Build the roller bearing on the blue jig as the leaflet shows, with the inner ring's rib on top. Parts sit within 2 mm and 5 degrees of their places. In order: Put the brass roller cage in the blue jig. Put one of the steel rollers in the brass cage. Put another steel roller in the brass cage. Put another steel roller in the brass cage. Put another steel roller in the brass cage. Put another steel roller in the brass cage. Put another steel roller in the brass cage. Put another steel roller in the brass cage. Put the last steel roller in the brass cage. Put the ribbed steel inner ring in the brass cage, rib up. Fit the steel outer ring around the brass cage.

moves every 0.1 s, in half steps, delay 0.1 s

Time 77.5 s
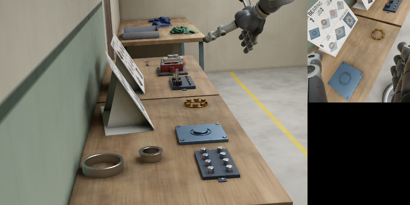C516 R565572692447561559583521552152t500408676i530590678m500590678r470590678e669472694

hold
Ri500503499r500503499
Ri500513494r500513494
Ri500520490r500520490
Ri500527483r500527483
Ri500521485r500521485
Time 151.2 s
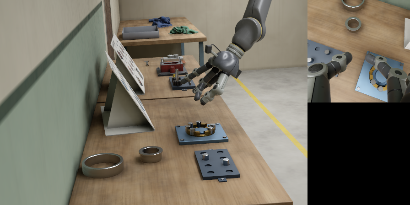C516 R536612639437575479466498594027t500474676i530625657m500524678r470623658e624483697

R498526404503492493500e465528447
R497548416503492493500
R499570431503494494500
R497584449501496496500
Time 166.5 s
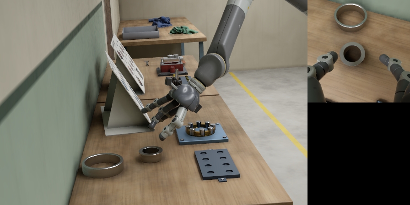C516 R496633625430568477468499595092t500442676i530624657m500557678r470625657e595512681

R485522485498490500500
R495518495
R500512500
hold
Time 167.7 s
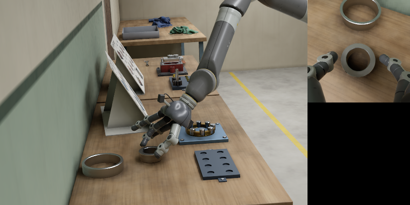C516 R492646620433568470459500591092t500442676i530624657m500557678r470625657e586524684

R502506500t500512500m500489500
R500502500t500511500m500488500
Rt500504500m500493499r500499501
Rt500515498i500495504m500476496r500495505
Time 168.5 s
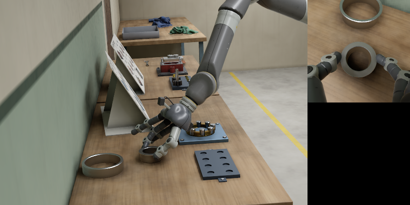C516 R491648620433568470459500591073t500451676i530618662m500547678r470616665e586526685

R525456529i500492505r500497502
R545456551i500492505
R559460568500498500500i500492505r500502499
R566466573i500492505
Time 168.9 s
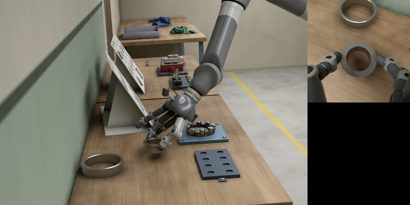C516 R497640626433568471460500591073t500451676i530608669m500547678r470606672e589517691

R569474576i500492504
R571476578i500492504
R571476578
R571478578498498500500
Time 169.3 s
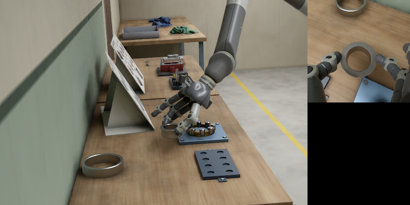C516 R512634643433568470459499591073t500451676i530598674m500547678r470608670e596507707

R571480578
R569484578500498500500
R566498573
R559514564500498498500
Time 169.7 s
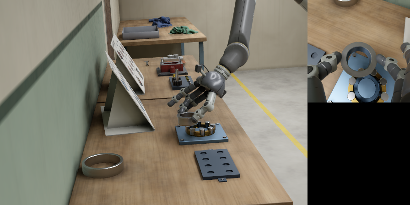C516 R527630660433568469458500591073t500451676i530596676m500547678r470608670e606500723

R542518547
R525516529
R512512512
R503510505
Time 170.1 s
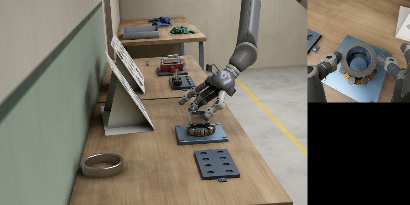C516 R537634671434568469457500590073t500451676i530596676m500547678r470608670e610500733

R502508500
R502506500
R502502500
hold
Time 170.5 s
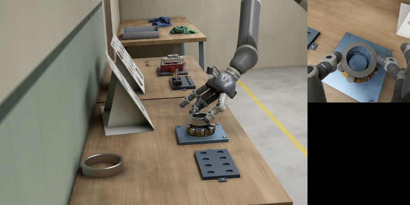C516 R537636671434569469457500590073t500451676i530596676m500547678r470608670e608502734

R500498500
hold
hold
R500500500
R500504500
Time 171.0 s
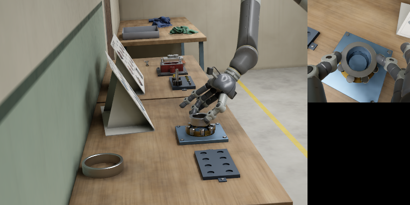C516 R537636671434569469457500590073t500451676i530596676m500547678r470608670e608503734

R500508500502500498500
R500510500
R500508500500500500500
R502508500
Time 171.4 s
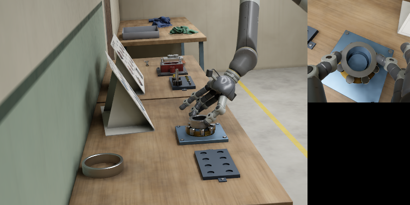C516 R537638671435569470457499590073t500451676i530596676m500547678r470608670e607504733

R502508500
R502508500
R500508500
R500508500
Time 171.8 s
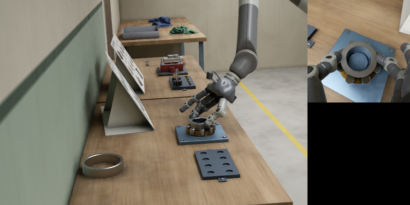C516 R537641671435569469457500590073t500451676i530596676m500547678r470608670e605506734

R502508500
R500506500t500524495i500499500m500464491
R500506500t500508499m500487499
R500506500t500499500i500501500m500501500
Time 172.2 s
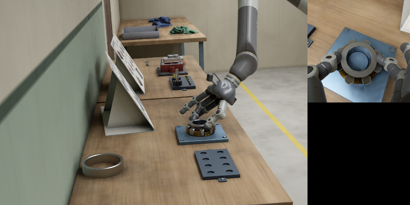C516 R537642671434569470457499590073t500451676i530595676m500547678r470608670e603508734

Rt500498500i500501500m500502500
Rt500497500m500502500
Rt500496500m500503500
Rt500492500i500514492m500507500r500508494
Ri500519489m500506500
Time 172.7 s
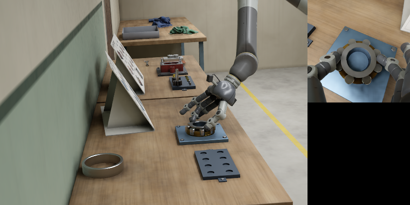C516 R537643671434569469457499590080t500448676i530596676m500551678r470608670e603509735

Rt500496500i500520488m500503500r500508494
Ri500515489r500510492
Ri500510492r500509493
hold
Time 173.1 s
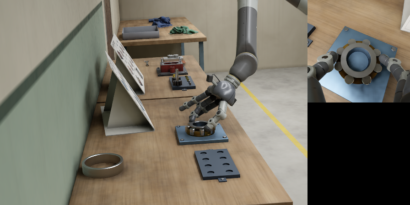C516 R537643671434569469457499590091t500442676i530619662m500556678r470618663e603509735

Rr500503497
Ri500505496
Rr500503497
R500494500i500502498r500504496
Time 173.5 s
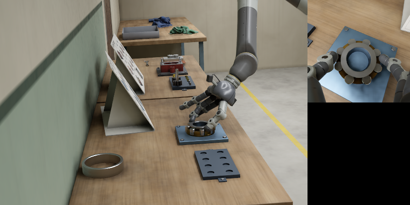C516 R537643671435569469457500590091t500442676i530622659m500556678r470622660e603509735

R498476498
R491460492t500494500m500506500
R468456474500500502500t500486500m500514500
R445462455500502502500t500477500m500522500
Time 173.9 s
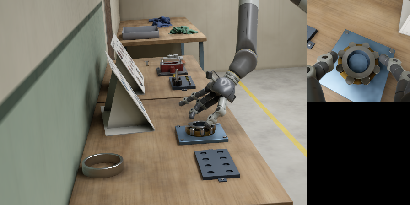C516 R536638670434569469457500590093t500441676i530624657m500557678r470622659e606504733

R429474442500502502500t500480501m500522500
R423484435499502504500
R421492434499504504500t500492499
R421496434501504504500t500494499
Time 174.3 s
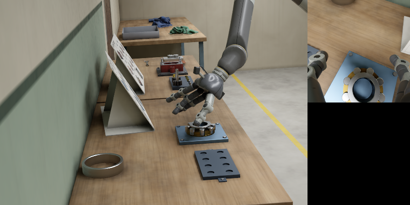C516 R522632658433567470458499591141t500419677i530624657m500583678r470622659e603503722

R421498432t500496499
R421498434499502504500t500498500
R420498436499504504500
R418498436501504504500
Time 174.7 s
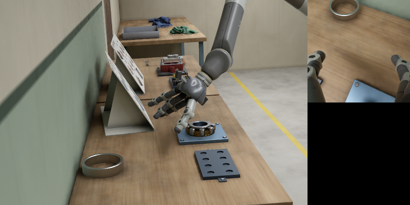C516 R504632644431566471460499592147t500414676i530624657m500584678r470622659e595509708

R421498434501504504500
R421498434501504504500
R420498436
R418500436499502504500
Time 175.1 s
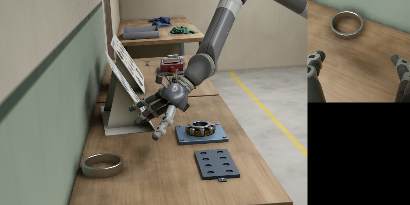C516 R486631629428564473462498593147t500414676i530624657m500584678r470622659e590516690

R418500436499504506500
R426500441501504506500
R442504452
R456508465
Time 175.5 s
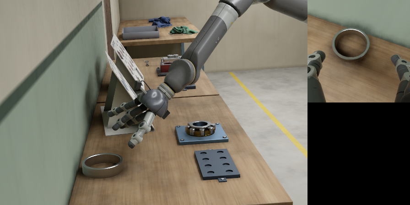C516 R469631615426562473464497593147t500414676i530624657m500584678r470622659e589528670

R460510472501502504500
R460512472
R459518470501504504500
R463522471
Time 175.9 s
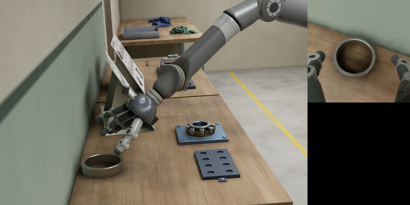C516 R459633608425561474465497593147t500414676i530624657m500584678r470622659e591540653

R479524480
R491520496
R497510506
hold
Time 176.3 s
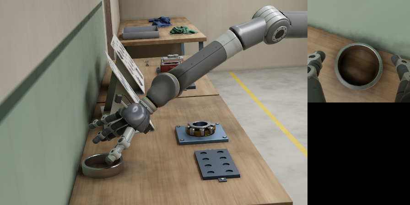C516 R454638603424561475466496594147t500414676i530624657m500584678r470622659e593555645

hold
hold
hold
R500502502
R499502504
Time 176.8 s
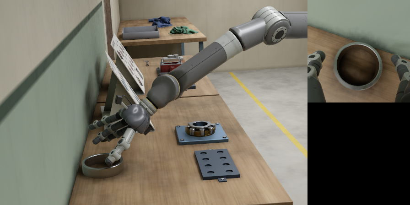C516 R454638603424560475466496594147t500414676i530624657m500584678r470622659e593555645

hold
hold
R500498500
hold
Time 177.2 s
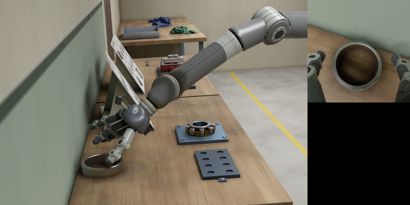C516 R454639603424560475466496594147t500414676i530624657m500584678r470622659e593555645

R500502500
R498516502
R496528501
R498532502
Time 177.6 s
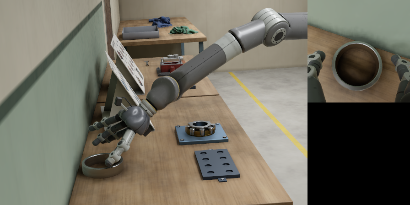C516 R454641604424560475466496594147t500414676i530624657m500584678r470622659e593557645

R498528500
R500524500
R500520498t500505500m500496500r500503497
R500512498t500512500m500489500
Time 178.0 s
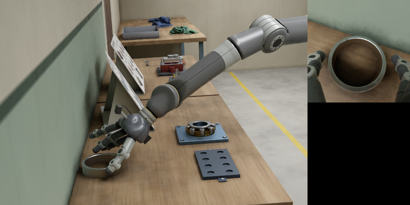C516 R453647604424560475466496594147t500414676i530624657m500584678r470622659e591562646

R500506500m500489500
R500502500t500508499m500490499
Rt500495500m500501500
Rt500509503i500496503m500480503r500501499
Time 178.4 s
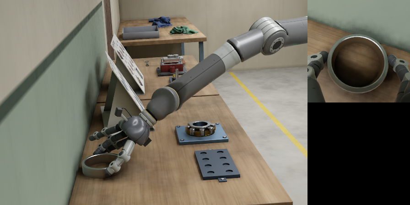C516 R453648603424560475466496594129t500422676i530624657m500574678r470621660e591564646

Rt500523504i500493506m500460501r500498502
Rt500533503i500492506m500448497r500494505
Ri500492506r500492506
R502488500t500536501i500492506m500446495r500492506
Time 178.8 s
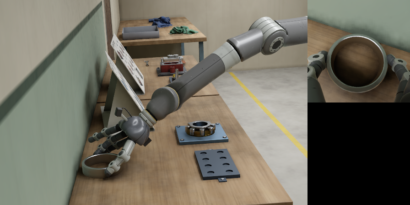C516 R453648604424560475466496594125t500423677i530617663m500571679r470617664e591564646

R504474503i500492505r500494504
R510462512t500535501i500492505r500495504
R524462525i500492505r500495503
R535464531i500492505m500446494r500495503
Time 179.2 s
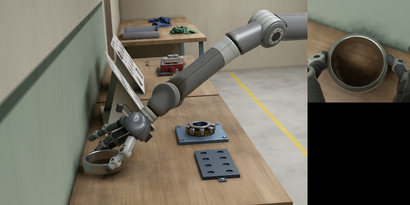C516 R455644605424560475466495594125t500423677i530607670m500571679r470609670e591558647

R541470530i500492505e481414570
R550470536498500500500i500493504r500496502
R561474544
R567474555498502500500r500497502
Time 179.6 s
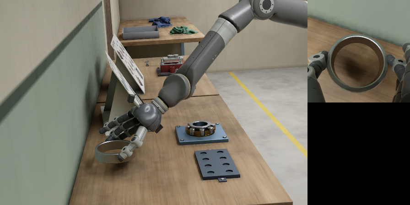C516 R465639613424560476467496594125t500423677i530598675m500571679r470603673e587539663

R576480561i500499500r500496502
R580482562
R580482564500502498500i500499500r500499500
R579484566i500498500r500499500
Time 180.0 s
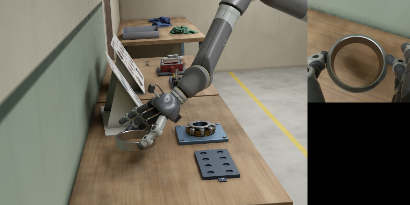C516 R481636626423560477468496595125t500423677i530596676m500571679r470599675e588523681

R580486564r500498501
R579486566498502500500e525454551
R579484568r500497501
R579486566500502500500
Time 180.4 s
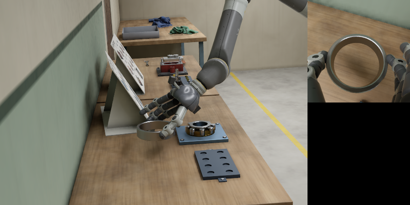C516 R499633640423560477469496595125t500423677i530594676m500571679r470597676e593512693

R579486566
R579486566500502498500
R579486566
R579490566500502500500
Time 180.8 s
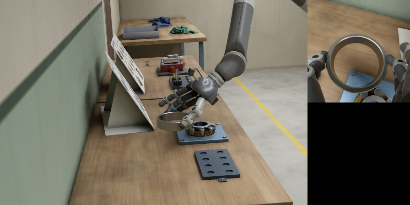C516 R516630653423560478470496595125t500423677i530594676m500571679r470595676e600503703

R577496565500504500500
R572506560
R563518553
R546522537
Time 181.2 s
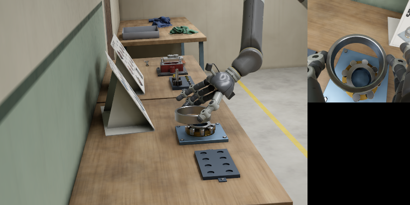C516 R532630667423560480471495596125t500423677i530594676m500571679r470595676e606497712

R526518523
R512510510
R507508505
R504506503
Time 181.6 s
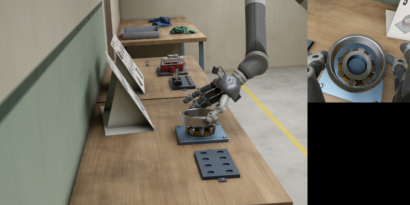C516 R537634671423560480471496596125t500423677i530594676m500571679r470595676e604500716

R502506500
hold
R502498500
hold
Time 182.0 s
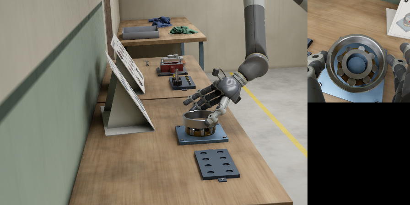C516 R537636671423560480472496596125t500423677i530594676m500571679r470595676e603501716

hold
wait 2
R502494498
hold
R504496499
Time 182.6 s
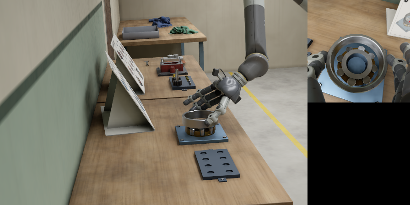C516 R537636671423560480472496596125t500423677i530594676m500571679r470595676e603501716

hold
hold
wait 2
R500496502500500498500
R498500502
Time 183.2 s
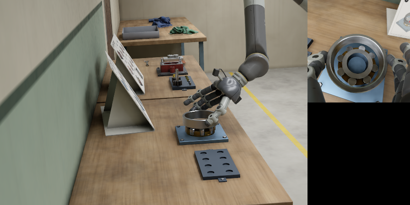C516 R537636671423560480472496596125t500423677i530594676m500571679r470595676e603501716

R500502502
R502506502
R502506502
R502506500
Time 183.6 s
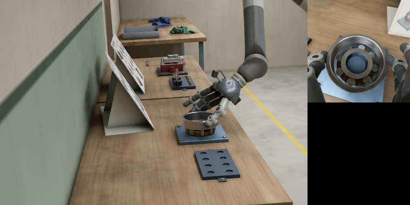C516 R537638671423561480471496596125t500423677i530594676m500571679r470595676e602502716

R502506498
R502506500
R502506500
R502506502
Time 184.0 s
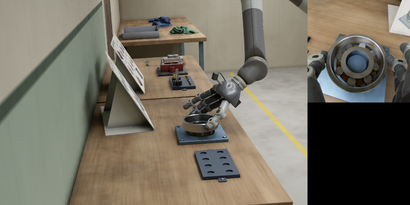C516 R537640671423561480471496596125t500423677i530594676m500571679r470595676e600504717

R502506500
R502506500
R502508500
R502506500
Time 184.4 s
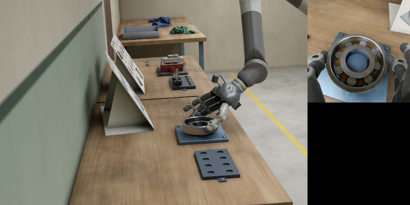C516 R537642671423561480471496596125t500423677i530594676m500571679r470595676e598507717

R502504500
R502504500t500521502m500467500
R502504500t500504501m500494501
Rt500499500m500501500
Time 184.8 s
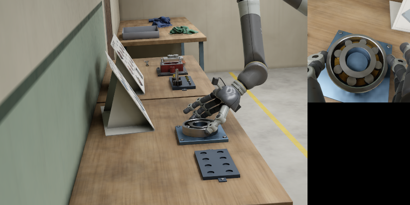C516 R537645671423561480472496596126t500422676i530594676m500571679r470595676e596509717

R502498500t500498500m500502500
Rt500497500m500503500
Rt500495500i500506498m500507500r500505497
Rt500495500i500518491m500508500r500516491
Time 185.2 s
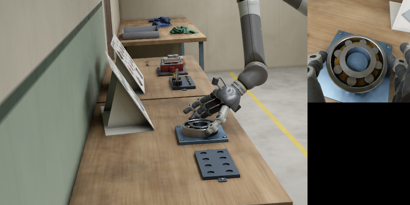C516 R537644671423561480471496596133t500419676i530594676m500575679r470595676e596509717

Rt500498500i500520489r500520488
Ri500517489r500519488
Ri500513490r500514490
R500502500i500509492r500509493
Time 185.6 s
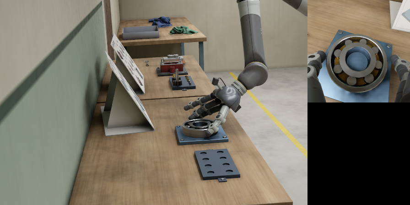C516 R537645671423561480471496596143t500416676i530616664m500582678r470617663e596509717

Ri500506495
Rr500503498
Ri500502499
R500498502
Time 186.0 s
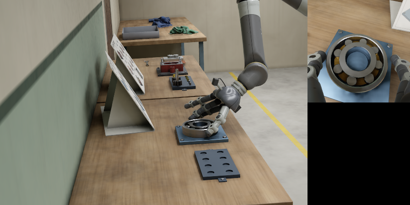C516 R537645671423561480471496596143t500416676i530624657m500582679r470625657e596510718

R500482502r500500499
R502460500r500502498
R502440500i500502498r500503497
R500428500i500502498r500505496
